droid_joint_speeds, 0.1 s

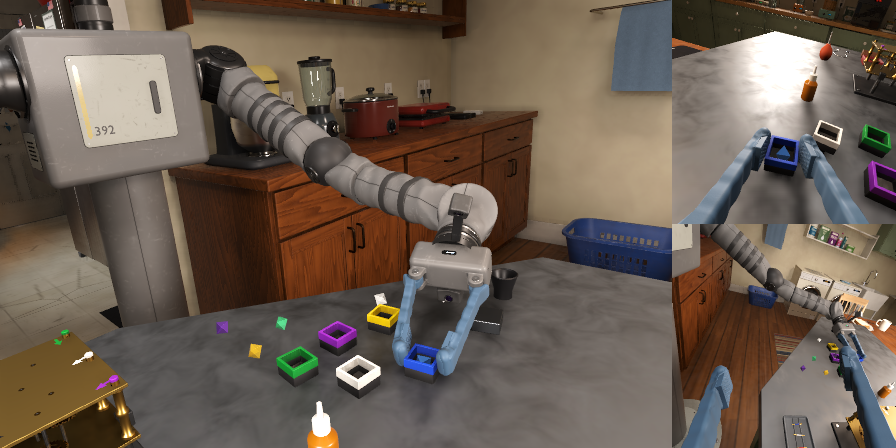R joints -12 52 31 118 -83 104 -118, 358 -302 218, 14 95 -29, 90 0 44, 124. L joints 55 9 -26 34 -106 74 -104, 765 40 27, 33 -87 -36, -94 -35 0, 32. Camera 1026 -309 318, -71 63 -30, 68 73 -7

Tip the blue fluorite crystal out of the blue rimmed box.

[0.00, 0.00, 0.00, 0.00, 0.00, 0.00, 0.00, 0.00, 0.00, 0.07, -0.04, 0.25, -0.05, 0.01, 0.25, 0.81]
